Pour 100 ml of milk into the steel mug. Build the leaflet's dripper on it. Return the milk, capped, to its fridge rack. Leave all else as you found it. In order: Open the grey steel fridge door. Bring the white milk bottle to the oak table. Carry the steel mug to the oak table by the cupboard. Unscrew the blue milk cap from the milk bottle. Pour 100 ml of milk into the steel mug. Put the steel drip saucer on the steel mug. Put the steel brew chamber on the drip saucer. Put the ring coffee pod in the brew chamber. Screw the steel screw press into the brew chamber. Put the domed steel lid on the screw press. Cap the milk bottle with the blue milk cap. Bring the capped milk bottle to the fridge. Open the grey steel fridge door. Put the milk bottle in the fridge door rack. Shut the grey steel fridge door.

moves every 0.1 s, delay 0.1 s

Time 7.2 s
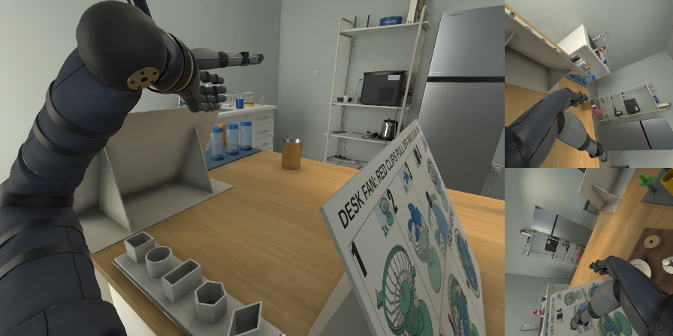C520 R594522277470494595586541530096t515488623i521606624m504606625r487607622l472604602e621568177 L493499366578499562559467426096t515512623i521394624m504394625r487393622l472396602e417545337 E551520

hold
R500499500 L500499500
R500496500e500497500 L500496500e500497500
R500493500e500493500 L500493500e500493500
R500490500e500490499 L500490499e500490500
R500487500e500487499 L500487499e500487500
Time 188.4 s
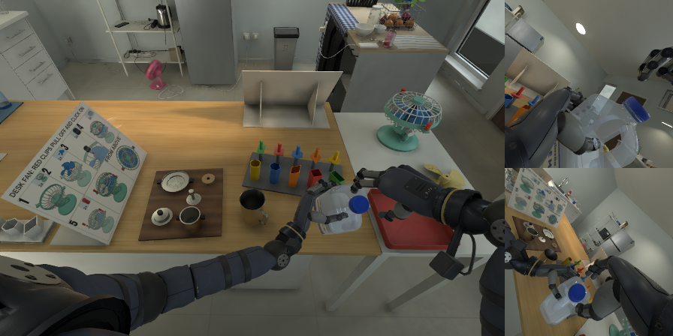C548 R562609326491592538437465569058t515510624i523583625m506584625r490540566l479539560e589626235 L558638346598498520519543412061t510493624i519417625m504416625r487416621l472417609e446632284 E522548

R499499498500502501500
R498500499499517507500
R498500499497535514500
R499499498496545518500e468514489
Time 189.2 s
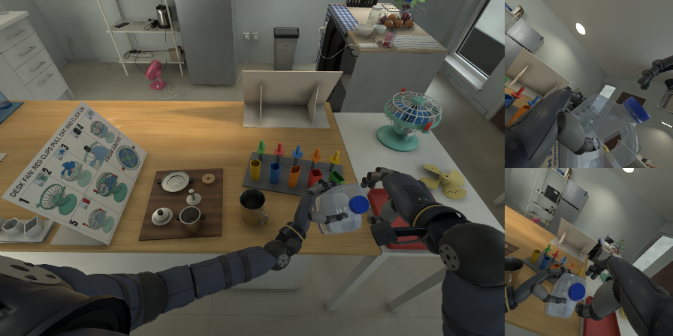C548 R562609326491592538524465590058t515510624i523583625m506584625r490540566l479539560e579631233 L558637346598498520519543412061t509493624i519417625m504416625r487416621l472416609e446632284 E522548

R499500500496544518500e504489535
R498507502499531510500e503493522
R497514505502514500500e501499502
R498517505e500502493
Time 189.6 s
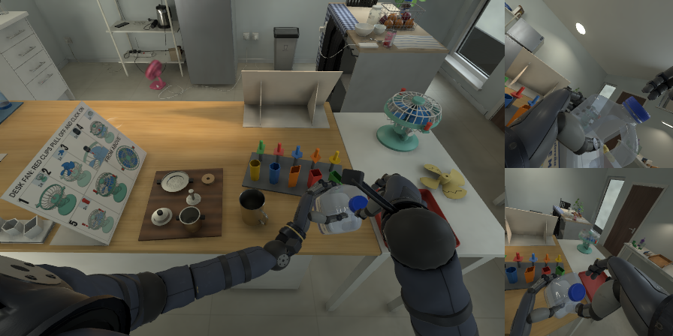C548 R562611327493591540573477565058t515510624i523583625m506584625r490540566l479539560e580628241 L558638346598498521519543412061t509493624i519417625m504416625r487416621l472416609e446632284 E522548

R499514504
R499512504
R498511504
R498507502
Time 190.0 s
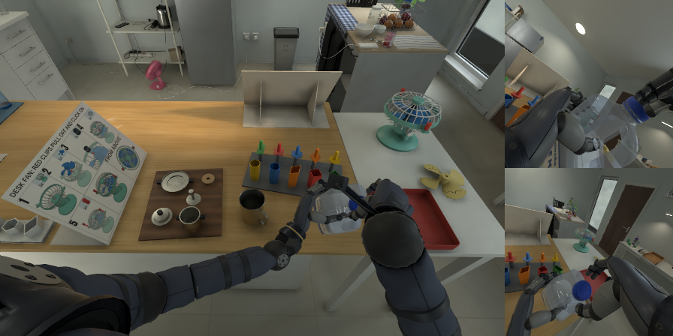C548 R561618330495591541573475564058t515510624i523583625m506584625r490540566l479539560e579629239 L557638346598498520519543412061t509493624i519417625m504416625r487416621l472416609e446632284 E522548

hold
hold
hold
hold
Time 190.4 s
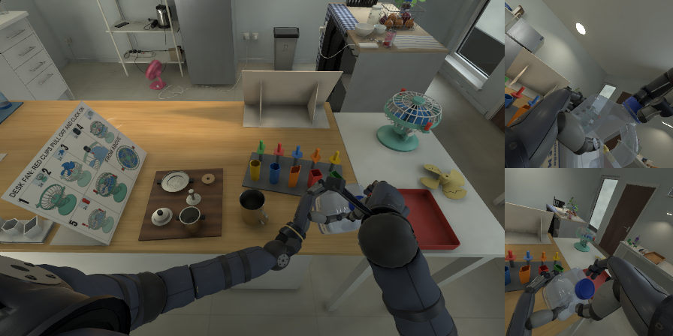C548 R561619330495591541573475564058t515510624i523583625m506584625r490540566l479539560e579629238 L558638346598498520519543412061t509493624i519417625m504416625r487416621l472416609e446632284 E522548

hold
hold
R498498499
hold
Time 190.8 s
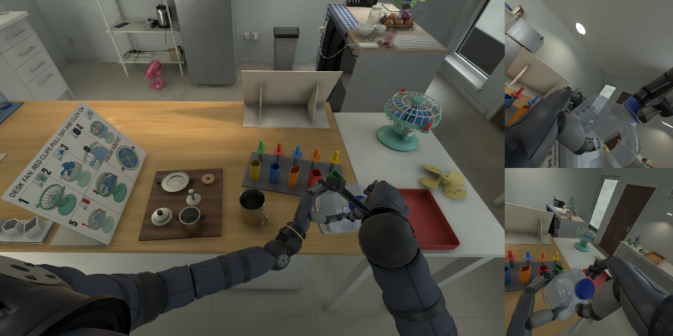C548 R561619330495591541573475564058t515510624i523583625m506584625r490540566l479539560e579629238 L558638346598498520519543412061t509493624i519417625m504416625r487416621l472416609e446632284 E522548

R499499498
hold
Rt500504500i500497500m500497500
Rt500512500i500488500m500488500
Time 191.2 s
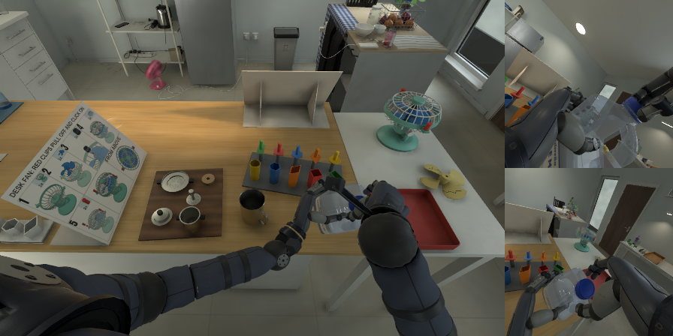C548 R561619330495591541573475564058t515510624i523583625m506583625r490540566l479539560e579629238 L558638346598498520519543412061t509493624i519417625m504416625r487416621l472416609e446632284 E522548

Rt500512500m500488500 Lt506450487m502515497l501504501
Rt500511500i500488500m500488500
Ri500495500m500495500
Rt501513497i500494498m500494497r500500499l500500499 Ll501502500
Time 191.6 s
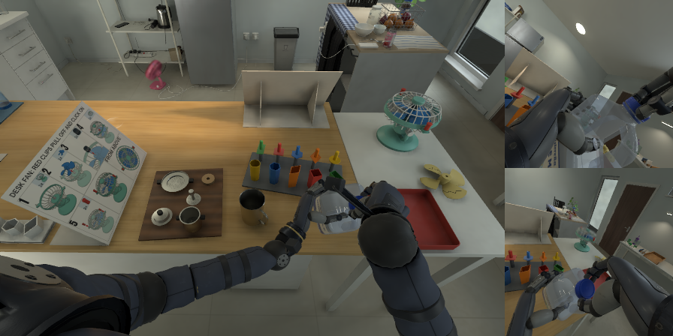C548 R561619330495591541573475564036t515520625i524571626m506572626r490540566l479539560e579629238 L558638346598498520519543412061t509493624i519417625m504416625r487416621l472417609e446632284 E522548

Rt503531490i499486496m499486494r500500497l501500497
Rt505545480i498478492m499479490
Rt504543481i497478493r500500497l501501497
Rt504543480i496475492m500477490r500500497l501500497
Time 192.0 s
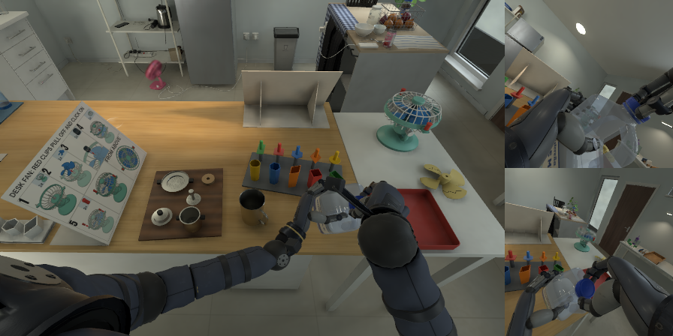C548 R561619330496591541573475564032t516523624i525571625m505571625r490540563l479539557e579629238 L558637346598498521519543412061t509493624i519417625m504416625r487416621l473416609e446632284 E522548

Rm500477491l500500498
Rr500500497l500500498
hold
R499499499500498499500t504542481r500501497l500501498
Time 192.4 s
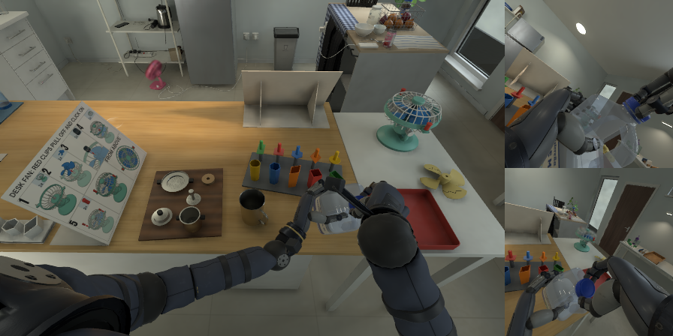C548 R561619330496591541573475564032t516523624i524571625m506571625r490540560l479539554e579629238 L558637346598498521519543412061t509493624i519417625m504416625r487416621l473416609e446632284 E522548

R499499499501482492500
R499499499502463483500t503541482i497476492m500478491r500501498l500501498e554483478
R500499498502453479500 Lt507450487l499503501
R501499497502450478500t495541483m500482493r500501499l500501499
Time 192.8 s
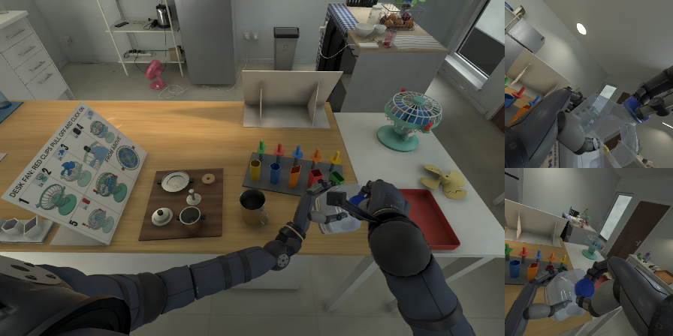C548 R561619331497591541541464584032t524523624i522571625m505567624r490541557l478540552e598623232 L557637347598498521520542412061t509493624i519417625m504416625r487416621l473416609e447632284 E522548

R499499498502450478500t491542481m500485494l500501499
R497500498502450479500t488543481r500501499 Lt506450487l501501500
R497499498502453481500
R500499499502458482500t498542481m500480491r499501499
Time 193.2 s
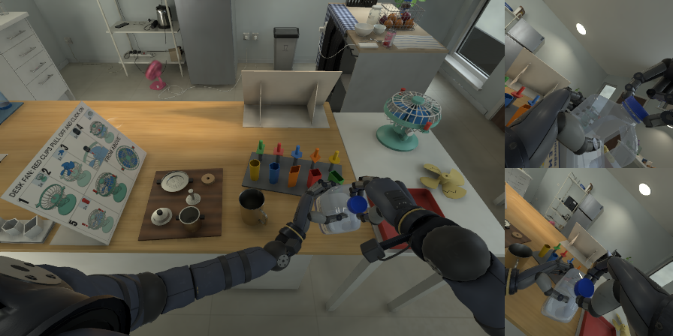C548 R561619330497591541464461585033t514523624i523571625m505571625r490542556l478542551e621601229 L557637346598498521520543412061t509493624i519417625m504416625r487416621l472416609e446632284 E522548

R501499499502461483500t504540483i498477493m500477491
R501499499502462484500t508538485i498479494e517457519
R501499500501462484500t510537486i498481494m500478491r500501500
R500498500501460482500t510536486i497482494
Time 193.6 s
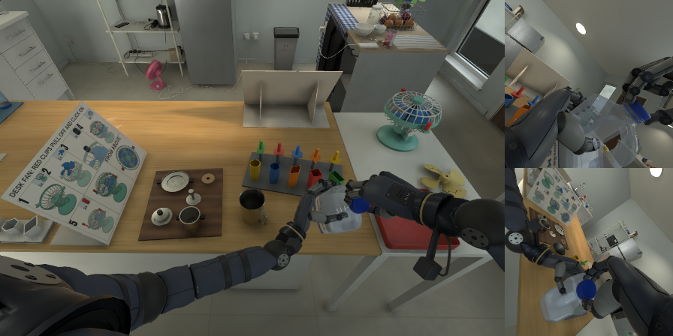C548 R561619330497591541416475549032t508524623i525569625m506572626r490542556l478542551e628584236 L557638347598498521519543412061t509493624i519417625m504416625r487416621l472416609e446632284 E522548

R498499500502456481500t509535487m499480492
R497499500502453480500t508534488i496483495
R498499499501452479500t508536487i496481494m499479492
R498499499501451478500t508539485i497479493m500479491
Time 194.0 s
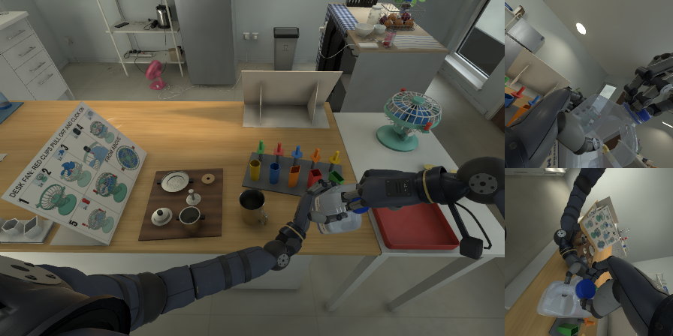C548 R561619330496591542401502487033t512523624i524570626m506571626r490543556l478542551e624580251 L557638346598499521519543412061t509493624i519417625m504416625r487416621l472416609e446632284 E522548

R497499498501450478500t507540484m500478491
R497499498501462483500i497478492
R498499498500482492500t505541483
Lt508450487l499502500
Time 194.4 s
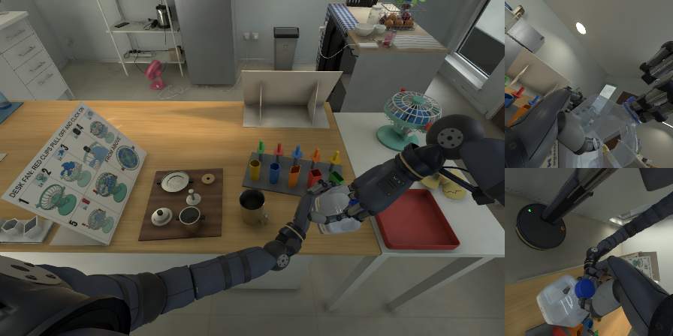C548 R561619330496591542428527435032t514523624i525570626m506570626r490543556l478542551e619575262 L558638346598498521519542411061t509493624i519417625m504416625r487416621l472416609e446632284 E522548

hold
Rt505539485i497479493m499479491
Rt502520495i498490498m500490497
Rt501500500i500501500m501500500
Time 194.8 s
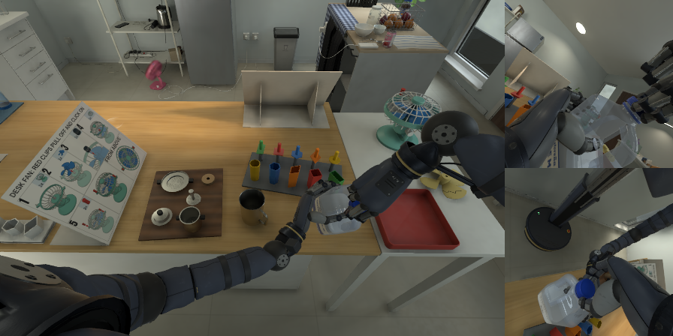C548 R561619331496591542429527435033t514523624i525570625m505570626r490543556l478542551e618575263 L557638346598499520519543412061t509493624i519417625m504416625r487416621l472416609e446632284 E522548

R498500499t500498500i500502500m501502500
Rt500498500i500503500m500502500
R500500498500501500500t500497500i500503500m500503500 Lt509450487l501504501
Rt501492500i500507500m500508500r500498502l500499502
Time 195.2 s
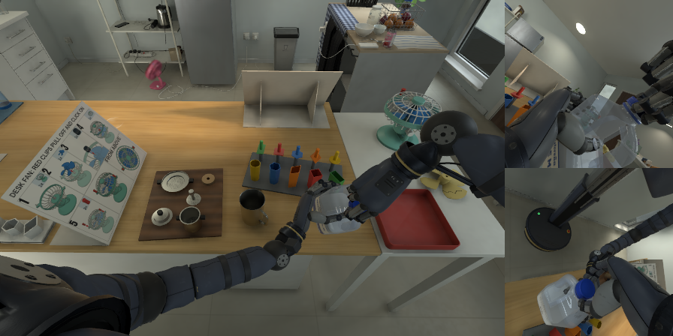C548 R561619330496591541429527434039t514519624i525573626m506573626r490543556l478542551e618575263 L558638346598498520519543412061t509493624i519417625m504416625r487416621l472416609e446632284 E522548

R499499499499513506500t501490500i499508500m500508499r500497504l500499503
R499499499498532515500t501494500r500497504l501497504e514508475 Lt508450487l500501500
R500499498498545520500t500499500r500499506l501499505
R501499497499548522500
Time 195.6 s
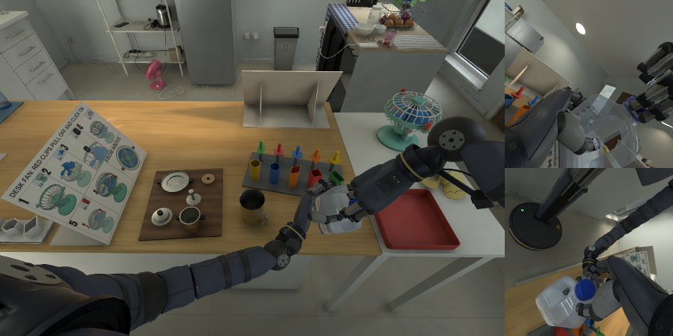C548 R561619330496591541410514459056t515511624i524581626m506581625r490540560l478539555e623578254 L558638346598498520519543412061t509493624i519417625m504416625r487416621l472416609e447632284 E522548

R500499497499548522500r500501503l500500503
R499499498499547521500t500501500r500500502
R498499499499544520500r500500502l500500502e507513465
R498498499499541519500l501500501e499523469
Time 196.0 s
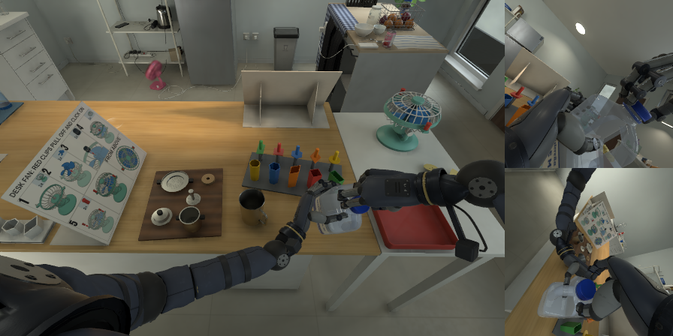C548 R561619331497591541405484528055t515512624i524581626m506582625r490540565l478539558e628584238 L557637346598498520519543412061t509493624i519417625m504416625r487416621l472416609e446632284 E522548

R499499499499539518500
R499499498499538517500
R498499498499538517500e481540484
R498499499499541518500
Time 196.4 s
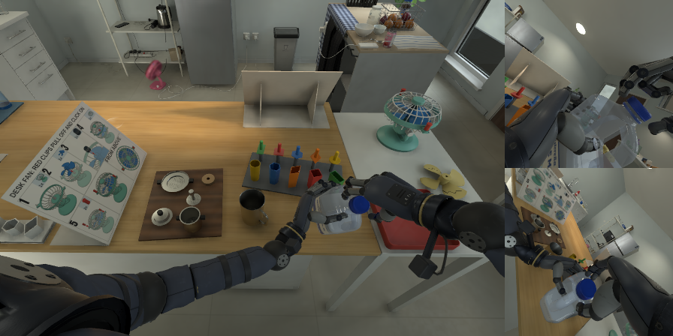C548 R561619330495592540442465574054t515512624i524581626m506582625r490540566l479539559e623597229 L557638346598498520519543412061t509493624i519417625m504416625r487416621l472416609e446632284 E522548

R499499500499545519500
R500498500499548520500
R500498499498550521500
R500499499498550521500
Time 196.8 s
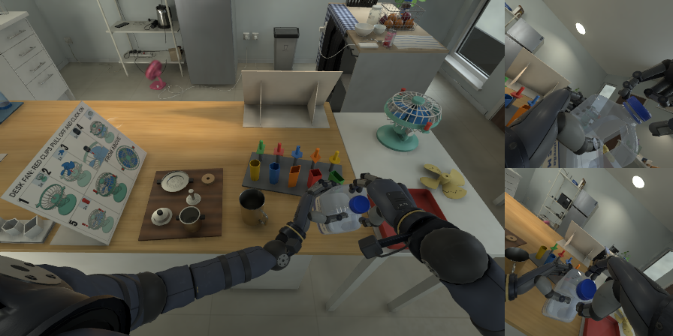C548 R561619330494591541511460591054t515512624i524581626m506582625r490540566l479539559e602620230 L558637346598498520519543412061t509493624i519417625m504416625r487416621l472416609e446632284 E522548

R499499499498550521500
R498500498498541517500e443519526
R498499498498522508500
hold
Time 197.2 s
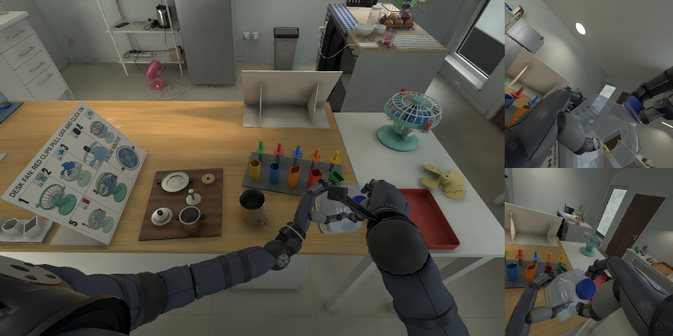C548 R561619330495591542572474565054t515512624i524581626m506582625r490540566l479539559e580629238 L558637346598498520519543412061t509493624i519417625m504416625r487416621l472416609e447632284 E522548

Ll501502500
hold
Ll500502500
Ll500502500
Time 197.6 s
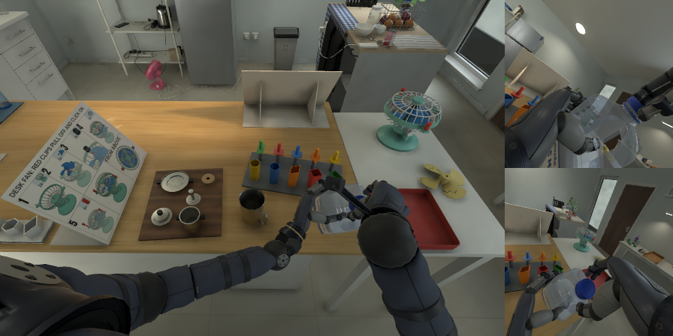C548 R561619330496591541573475564054t515512624i524581626m506582625r490540566l479539559e579629239 L557637346598498520519543412061t509493624i519417625m504416625r487416621l473416609e446632284 E522548

R497500499
R498500499 Lm501514497l500503501
hold
hold
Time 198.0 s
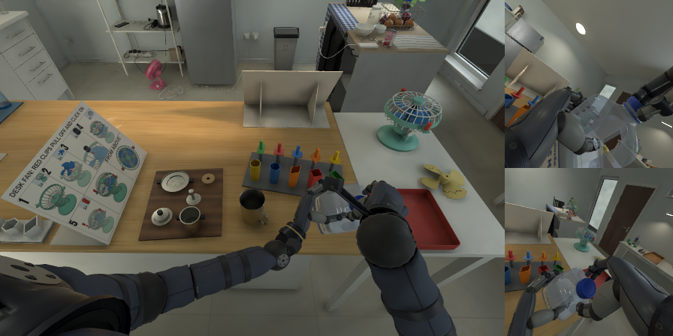C548 R561619330496591541573475564054t515512624i524581626m506582625r490540566l479539559e580629239 L558637346598498520519543412061t509493624i519417625m504416625r487416621l472416609e446632284 E522548

Rt500508500i500493500m500493500
Rt500512500i500488500m500488500 Ll501501500
R499499499500499500500t500512500i500488499m500488500
Rt500510500m500492500
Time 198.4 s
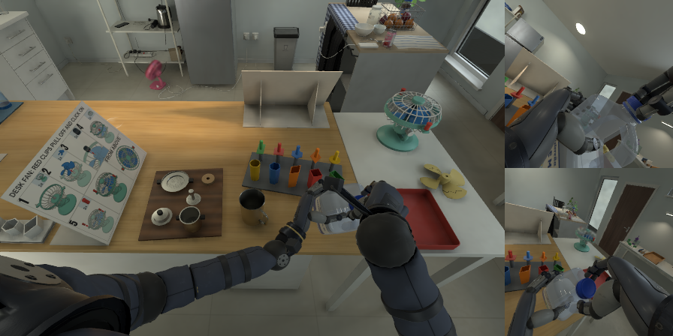C548 R561619330496591541573475564038t515521624i524573626m506574625r490540566l479539559e580629239 L558637346598498520519543412061t509493624i519417625m503416625r487416621l472416609e446632284 E522548

Rt501506499m500497499
R499499498501499499500t502524493i498488497m500489495r500500498l500500498
Rt504539484i497480494m499481492r500500497
R499499498500496498500t504542481i497477492m499479491r500500497l501500497
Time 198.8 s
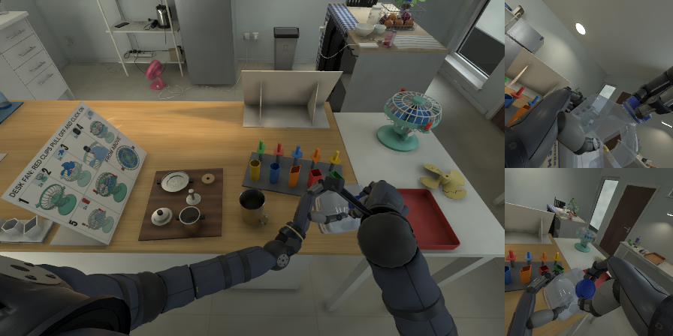C548 R561619330496591541571474565034t515523624i524571625m506572625r490540565l479539558e580629238 L557637346598498520519543412061t509493624i519417625m503416625r487416621l473416609e446632284 E522548

R500499499501480491500t504543481i497474492m499477491r500500497
R500499499502462483500t504542481r500500497l501501498
R501499498502453479500r500500497l500500498
R501499497502451478500r500500497l500500498e569457480
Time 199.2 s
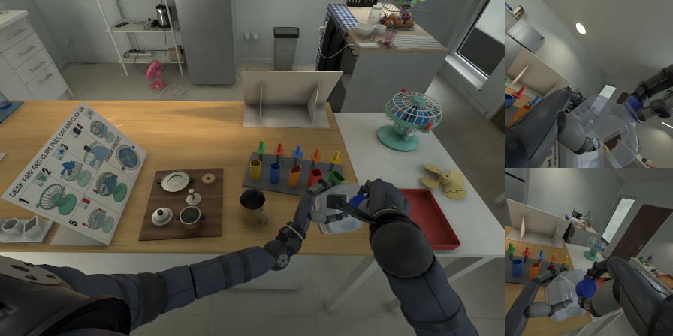C548 R561619331496591541538463585032t516524624i523571626m504571625r490540561l479540555e598622231 L558637346598498521519543412061t509493624i519417625m503416625r487416621l473416609e447632284 E522548

R499499498502451478500
R498500499502451479500t503542481r500501497l500501498
R498500499502454481500t503541482i498476492m501479491l500501498
R500499499502457482500t503540483m501480492
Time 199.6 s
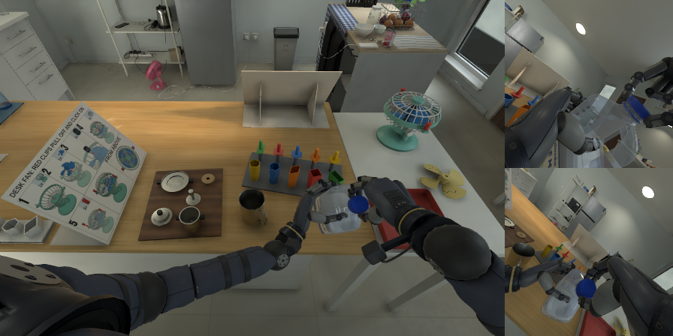C548 R560619330497591540461462584032t515523624i523570626m504571625r490540558l479540553e621600229 L557638347598498520519543412061t509493624i519417625m503416625r487416621l473416609e446632284 E522548

R500498499502459483500
R501498499502461484500t503539484i497478493m501480492r500501499l500501499
R500499499502462484500t504538484 Lm502514498l499502500
R499499500502459483500r499502499l500501499
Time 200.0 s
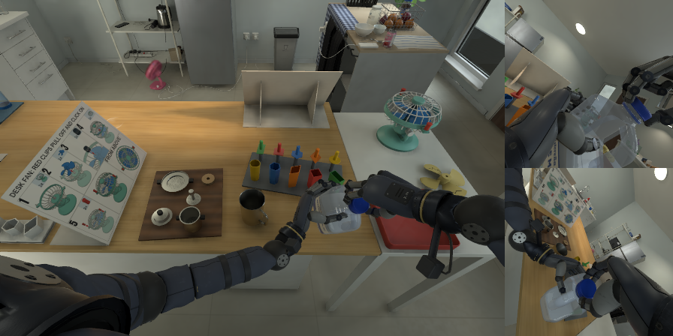C548 R561619330497591541414477545032t514523624i524570626m506571625r490541557l478541551e628584237 L557638346598498520519543412061t509493624i519417625m503416625r487416621l473415609e446632284 E522548

R498499500502455481500t505540483
R498499500502452479500t505541483i498477493m500479492 Ll500503500
R498499499502451478500
R498499499502450478500e482484544
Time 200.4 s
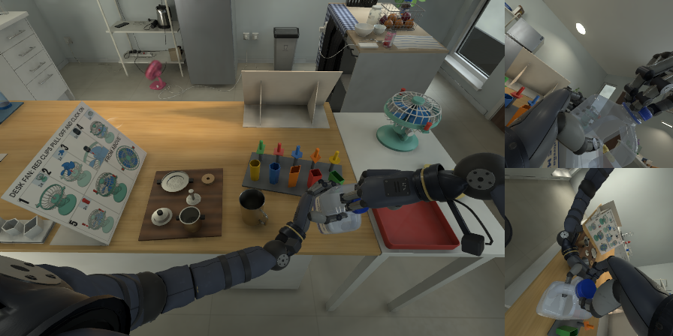C548 R561619330496591542402504482032t514523624i525569626m507571625r490543556l478542551e623580252 L557638346598498520519543412061t509493624i519417625m504416625r487416621l472416609e446632284 E522548

R498499499501453479500
R498499499500469486500t506539484i495480493m498480492
R498500499500487494500t507538485
Ll501504501
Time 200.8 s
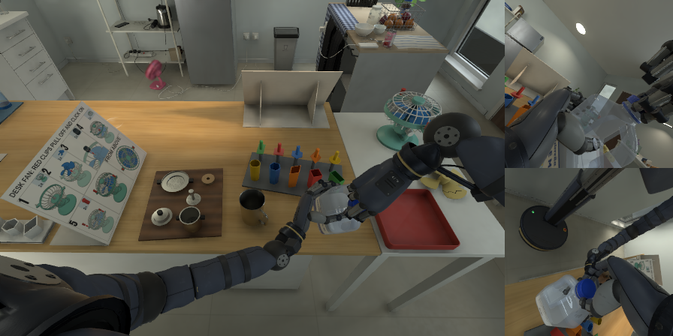C548 R561619330496591541429526435032t513523624i524569626m506571625r490543556l478542551e619575263 L558638346598498520519543412061t509493624i519417625m504416625r487416621l472417609e446632284 E522548

hold
R500499498t506539484i497478493
R499496497 Ll501502500
R498491495
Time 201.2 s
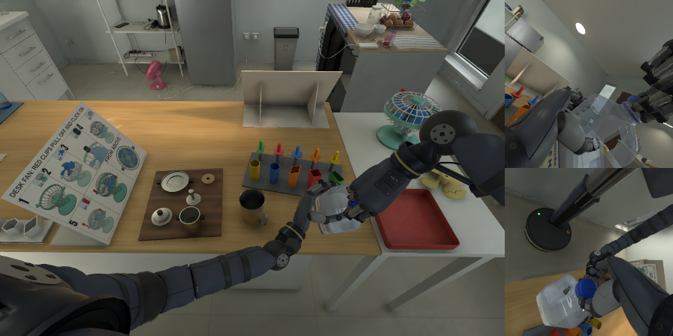C548 R561619330496591541430526434033t514523624i523570626m506571625r490543556l478542551e618575263 L557638346598498520519543412061t509493624i519417625m504416625r487416621l472417609e446632284 E522548

R499483492
R500477489
R500483491
R500493495
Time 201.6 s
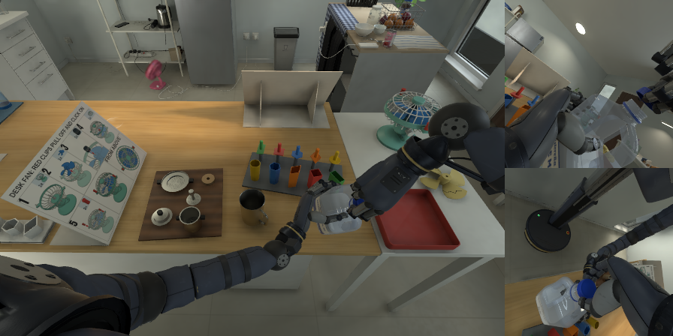C548 R561611327495591541430527434033t514523624i523570626m505571625r490543556l478542551e620572262 L558637346598498520519543412061t509493624i519417625m504416625r487416621l472417609e446632284 E522548

hold
hold
hold
hold
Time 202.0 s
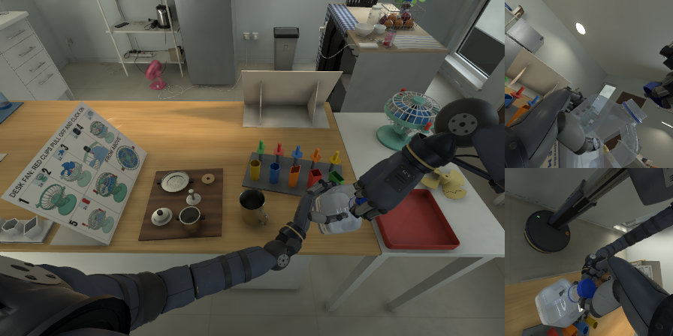C548 R561611327496591541430526434033t514523624i523570626m505571625r490543556l478542551e620572262 L558638346598498520519543412061t509493624i519417625m504416625r487416621l472417609e446632284 E522548

hold
R500499498
R500499498
hold
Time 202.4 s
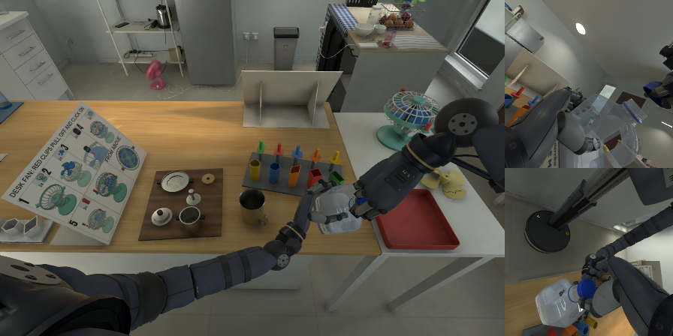C548 R561611327496591541430526434033t514523624i523570626m505571625r490543556l478542551e620572262 L558637346598498520519543412061t510493624i519417625m504416625r487416621l472416609e446632284 E522548

hold
R505494491e507494492 L494499497496494496500
R511489483 L488500496491488493500
R514487479 L486500494489486493500e506509467
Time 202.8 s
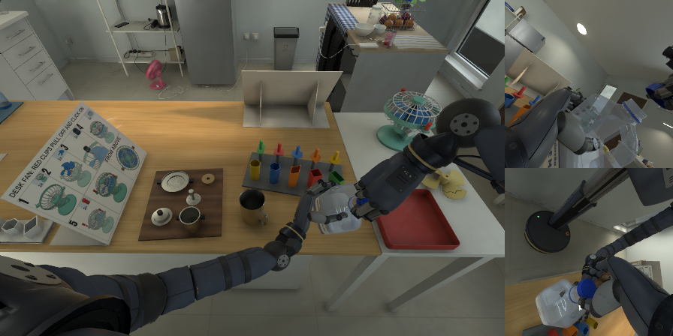C548 R563610324496591541430527434033t514523624i523570626m505571625r490543556l478542551e623570258 L556638346596496526526538411061t509493624i519417625m504416625r487416621l472417609e448634277 E522548

R514488478 L487498494489486493500e508507469
R513488479 L487500496489487493500e512505468
R512488482 L487501497489487492500e514503467
R507492489 L487500497489486492500e516502469
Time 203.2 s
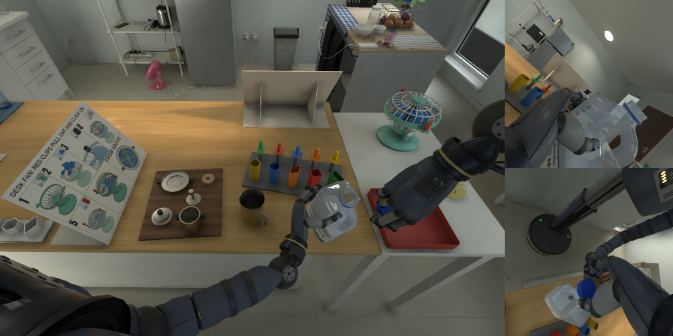C548 R569605317496591541430527434033t514523624i523570626m505571625r490543556l478542551e628568251 L550639346589494546546520414061t508493624i520417625m504416625r487416621l472415608e452636264 E522548

R502497496 L488500496488486493500e514501476
L488499496488486492500e509500486
L487499497488486492500t512450487m501515497r500506500l499505501e507499494
L487499498489486492500e506499498
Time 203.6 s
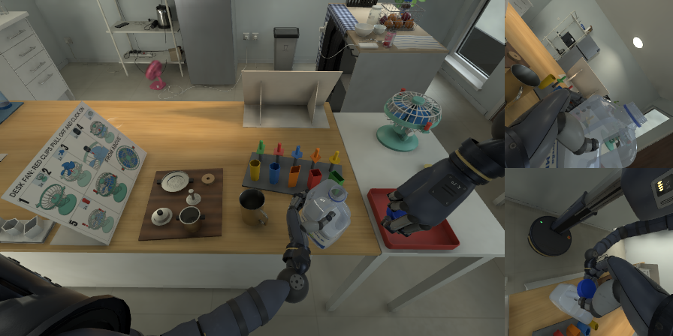C548 R570603315495591541430526434033t514523624i523570626m505571625r490543556l478542551e628568250 L544640346576495565565499424061t506493624i520417625m504416625r487415621l473414608e456636257 E522548

L488499497489487492500t514450487e506499501
L489499498488487492500e507500504
L490499499488487492500e509499507
L491500501488486492500e510499510
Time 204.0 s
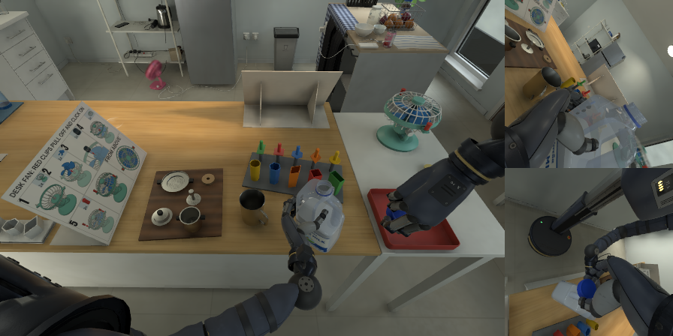C548 R571603315496591541430526434033t514523624i523570626m505571625r490543556l478542551e628568250 L538642346561500579578480440061t506492624i520417625m504416625r487414621l472414608e459636259 E522548

L492500502489487492500t515450487e511498513
L492501504490488489500e508498516
L493502506492489485500e505498519
L494503508494490483500e504497521
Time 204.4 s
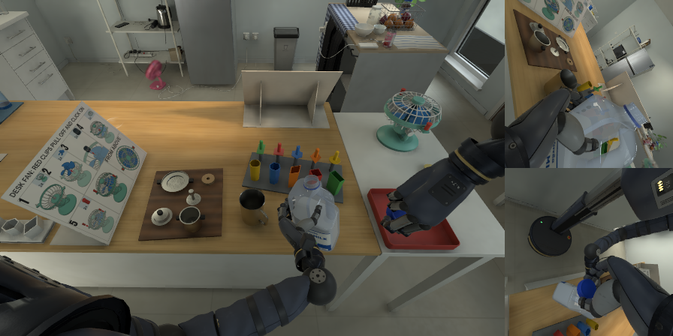C548 R570603315496591541430526434033t514523624i523570626m505571625r490543556l478542551e628568250 L534643347545507589584462460061t506492624i520417625m504416625r488414621l472414608e462635265 E522548

L495504509495491482500e503496521
L496504510494491482500t516450487e503496522
L497504511494491482500e504495522
L498504512495490482500e505494522
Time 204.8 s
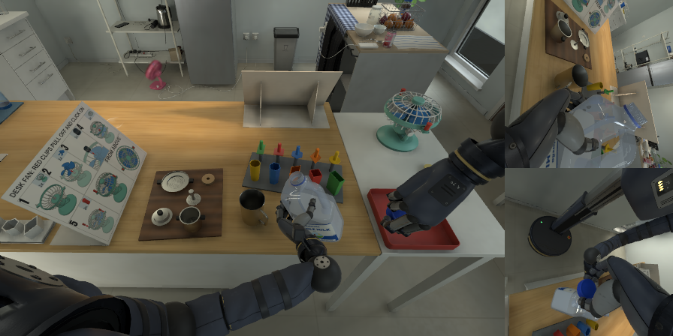C548 R570603315496591541430526434033t514523624i523570626m505571625r490543556l478542551e628568250 L531646352534504594577441475061t506492624i520417625m504415625r488414621l472414608e464633275 E522548

L498504512495490482500t517450487r499506500e505495517
L498503511495492482500e503497512
L497502509495493481500e500497510
L497500506497495482500e497499505
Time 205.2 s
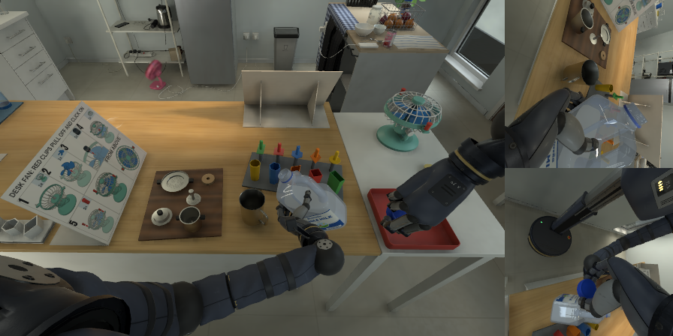C548 R570603315496591541430526434033t514523624i523570626m505571625r490543556l478542551e628568250 L530649357522504598564424489061t507492624i521416625m504415625r488413621l472413608e465631281 E522548

L498498504498496482500t518451487i499526495e496501499
L498498502498497482500e495502496
Rt505540484m500480492 L498498502499497483500
L498498502499497483500
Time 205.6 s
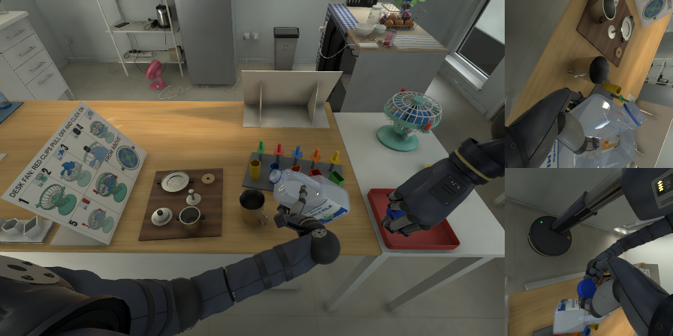C548 R571603315496591541430526434033t514523624i523570626m505571625r490543556l478542551e628568250 L529650360516503599546411495061t509491624i521415625m504415625r487413621l472414608e464632280 E522548

L498498502499497483500
L498497502499497483500
L498498502499497484500
L499497501500499489500t513453487i499529495m500518497l500505501
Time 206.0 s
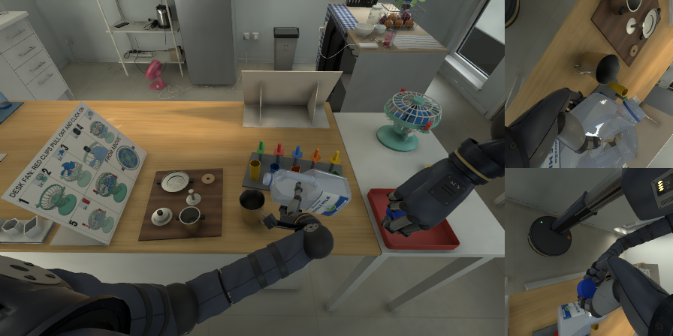C548 R571604315496591541430526434033t514523624i523570626m505571625r490543556l478542551e628568250 L528650361512502599526403499061t512490625i521414625m504414625r487413621l472414608e463632278 E522548

L499497499500500494500t507450484i500533494m500521497r500507500l501506501
hold
hold
hold
